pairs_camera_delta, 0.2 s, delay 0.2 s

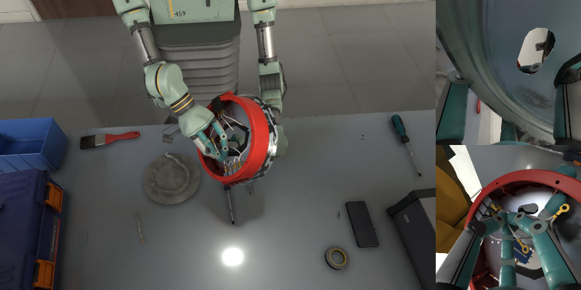R 7 24 772, 57 76 31, 40 -59 71, 0, tips 0 -8 150, 5 2 148, -5 2 148. L -39 25 847, -93 11 -34, 28 -36 -89, 19, tips 0 22 138, 12 -9 138, -13 -8 138. Camera 1664, -2 -54 -84

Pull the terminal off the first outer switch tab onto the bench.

R: position x=-11 y=-23 z=-2 rotation rx=+0.2 ry=+0.0 rz=-0.3 grip=+16 thumb thumb_x=+0 thumb_y=+20 thumb_z=-11 index index_x=-21 index_y=-10 index_z=-15 middle middle_x=+21 middle_y=-10 middle_z=-15 | L: position x=+1 y=+2 z=-1 rotation rx=+0.9 ry=+0.7 rz=+0.1 grip=-18 thumb thumb_x=+0 thumb_y=-25 thumb_z=-9 index index_x=-27 index_y=+17 index_z=-21 middle middle_x=+28 middle_y=+17 middle_z=-20
